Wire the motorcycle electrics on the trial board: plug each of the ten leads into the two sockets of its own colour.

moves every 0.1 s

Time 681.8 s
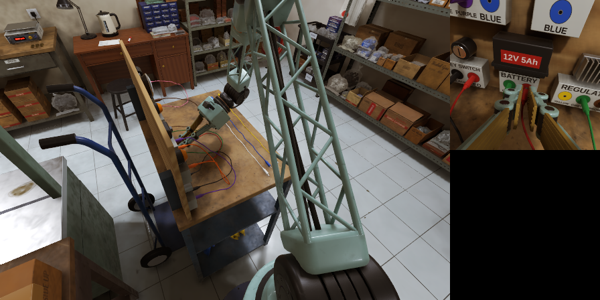C547 R454665410427550454446500584011e523517397

R493500496
R490501495
R490501495499500501500
R491501495
hold
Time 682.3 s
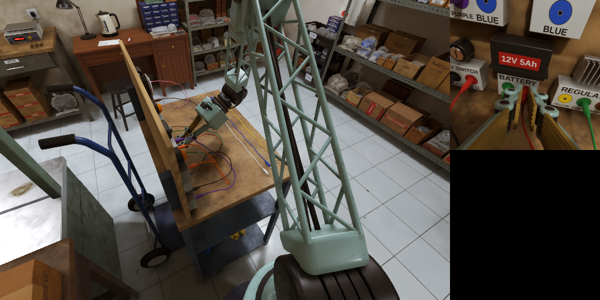C547 R452665409427550454446500584010e522517397

hold
R497500498
R499500499500500501500
R500500499
R501500500
hold
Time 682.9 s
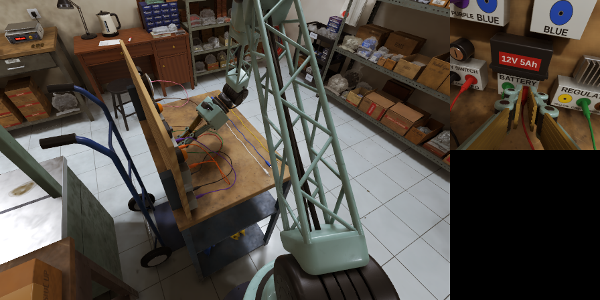C547 R453665409427550454447500585010e522516397

hold
R501499500500500500513
hold
R501499500
hold
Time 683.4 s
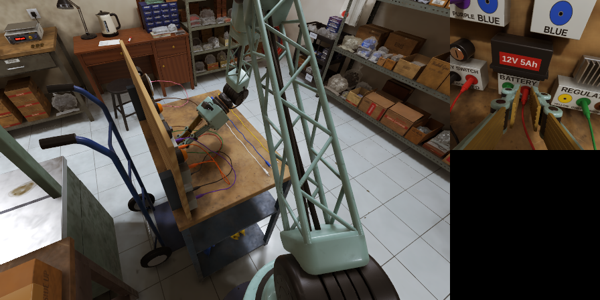C547 R453665409427550454447500585024e523517397

hold
hold
R505498502
R515494507
R528488513500504499500
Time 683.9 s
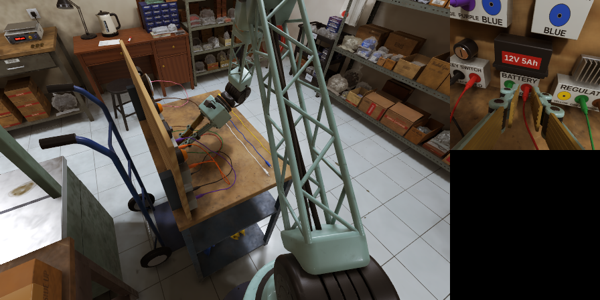C547 R457664411427550454447500585024e525516397

R538484518501510498500
R544482519501514498500
R547483521501516497500
R546485521501517497500
R545485520501518496500
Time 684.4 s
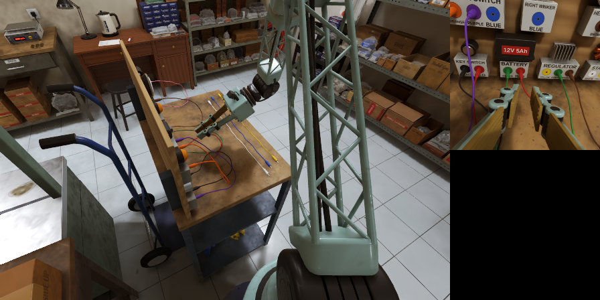C547 R480655421419554476472500596024e545505391

R543487520501518496500
R542488520501518496500
R540489520500518496500
R539489521500518496500
R535490523500518496500
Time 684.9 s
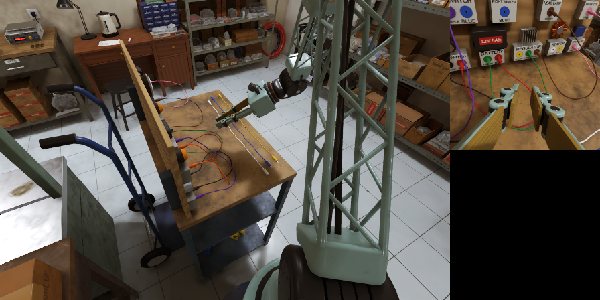C547 R501649432419558503505500600024e561493381

R531489526500519496500
R524491532500519496500
R516494537500519495500
R508499542499519495500
R502502543499519496500
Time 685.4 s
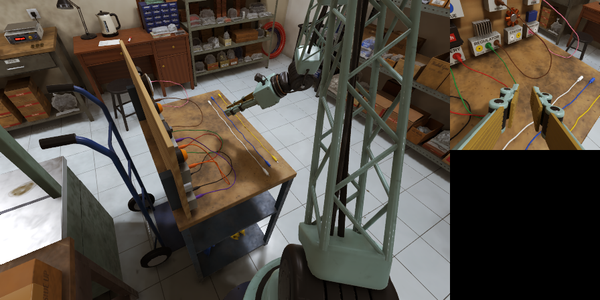C547 R510646450428564528536501593024e563487374

R499505546499519496500
R496507546500520496500
R493508548500520496500
R491511549500520496500
R488515549499520496500
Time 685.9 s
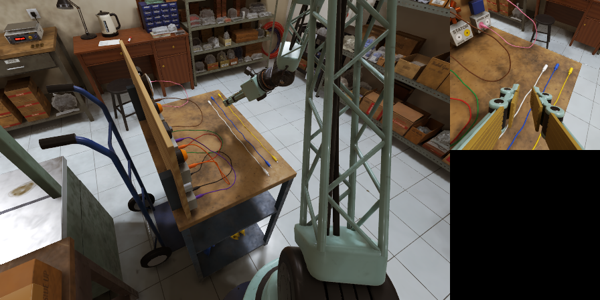C547 R509650471442568545562501579024e554489377

R484517548499519497500
R482518541500516497500
R480519532501513497500
R481517521501509498500
R483514513501505499500
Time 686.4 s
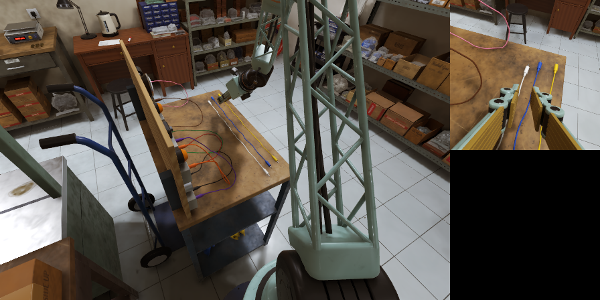C547 R501659490456571555579501562024e540497384

R489509507
hold
R498500500
R499500500
hold
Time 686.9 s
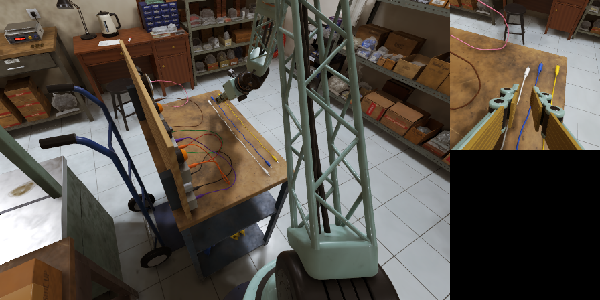C547 R498661491457571556580500560024e537499386

hold
R493504508503502502500
R486508517507505504500
R480513522510508506500
R480513523512509507500
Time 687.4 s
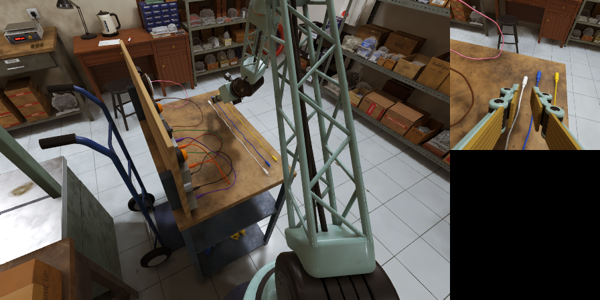C547 R493664497457565563583500556024e533504390

R480516525513510508500
R480520528512509507500
R481522526509506504500
R484521523
R489518515
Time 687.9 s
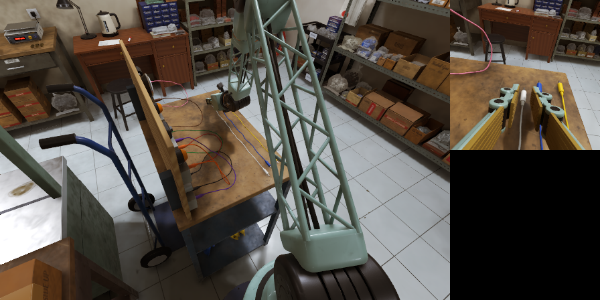C547 R483675511460550577589500546024e524522400

R495514508
R498507503
hold
R499502500500500500490
R499502500500500500490
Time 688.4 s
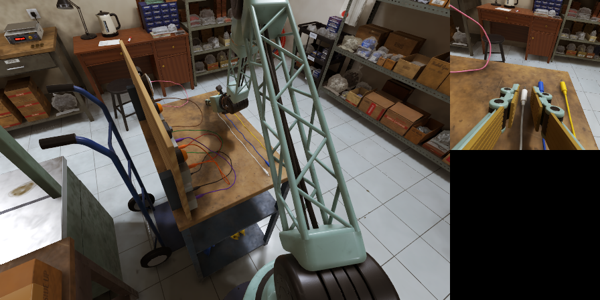C547 R482677512460550577589500546022e522526402

R499502500500500500490
R500501501500500500483
R501501501
hold
hold
R500501500
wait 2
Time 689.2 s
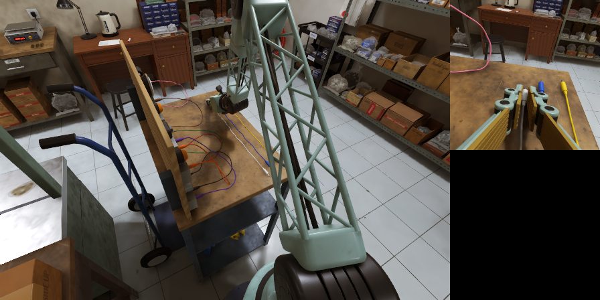C547 R482678512460549577589500546010e522526403

R501489500
R502476501500498500500
R506461502499492500500
R509455502499486500500
R510453498499482500500
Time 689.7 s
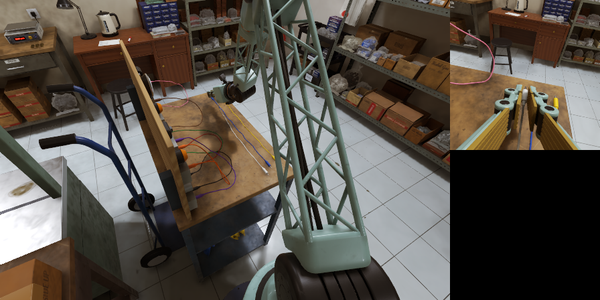C547 R484662512452550572583499556010e528517398

R507454494499480500500
R500458489500480501500
R494463483500480501500
R486468480500479501500
R483472479499479501500
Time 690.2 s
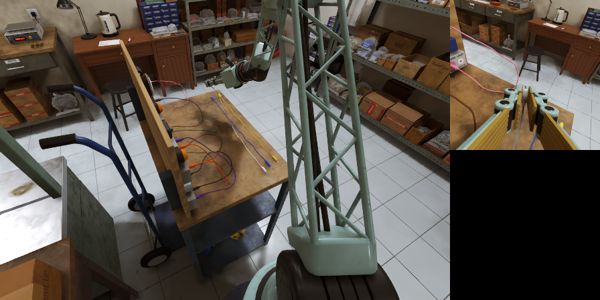C547 R482642505432550553560499580010e541505391

R479479479499479501500
R475486478499479501500
R472498479500480501500
R471508481500480501500
R470515484500480501500
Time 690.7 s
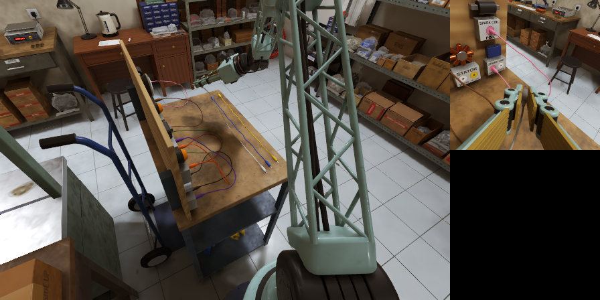C547 R468639495418551527530499595010e540507392

R469518486499479501500
R469520486499480501500
R469521486500481501500
R469521486500482502500
R468521486500481502500
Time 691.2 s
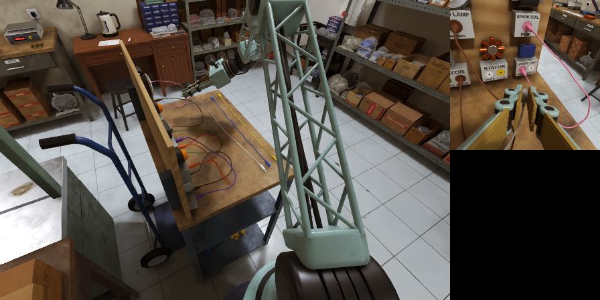C547 R452649488414551496495500600010e533525403

R468522484500481501500
R468523482500482501500
R468524478500483501500
R471524474500483501500
R476520471500485501500
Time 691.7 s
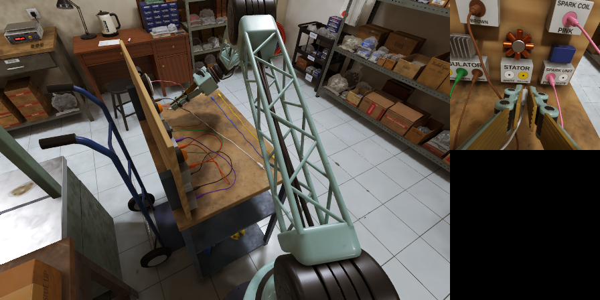C547 R437661476420551469463500593010e521545410

R483515470500487501500
R491510475500492501500
R496506481
R498503489
hold
